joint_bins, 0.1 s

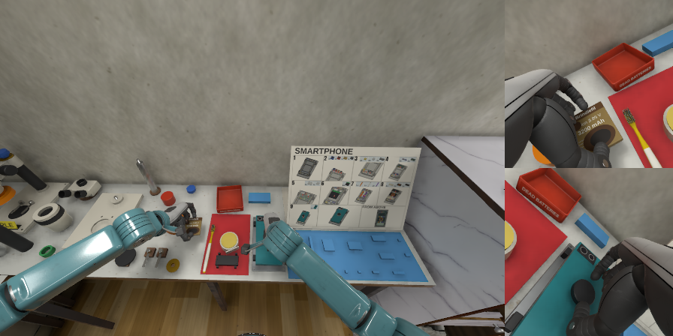R joints 18 9 -47 101 -12 -79 49, 428 -44 40, 0 0 -100, 100 0 0, 23, tips 17 21 106, 17 72 106, 6 45 63. L joints 19 48 -43 112 23 -53 64, 444 207 68, 2 -31 -95, -100 -9 1, 35, tips 16 -13 113, 16 -81 115, 7 -45 63. Torso joints 369. Base. Camera 130 3 646, 72 2 -70, 3 -100 0

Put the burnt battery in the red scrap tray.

133 131 127 141 133 114 127 60 128 127 128 128 129 129 128 128 131 134 115 128 122 118 115 138 53 128 128 128 128 128 128 128 128 128 128 128 128 128
